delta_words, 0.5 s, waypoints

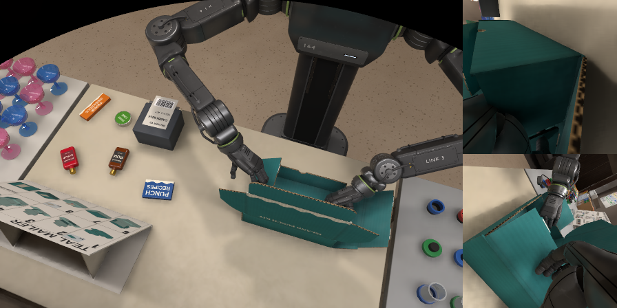R 26 831 386, -11 94 -32, 94 0 -33, 56, tips 13 2 105, 17 68 106, 3 75 105, -11 77 102, -23 77 91. L 260 918 293, -13 65 -75, 97 -9 -24, 0, tips 13 -27 91, 17 -38 90, 5 -38 53, -9 -37 47, -18 -35 42. Base. Camera 942, -2 87 49, 100 2 0

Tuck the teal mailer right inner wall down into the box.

R right 29 down 56 near 10 tipnear 2 tipleft 1 close 17t501518499i500492499m500496500r500490500l500492501 L right 1 down 7 near 2 tipnear 2 tipleft 1t504480489i502511491m500501500r500501500l500500500 B500500500
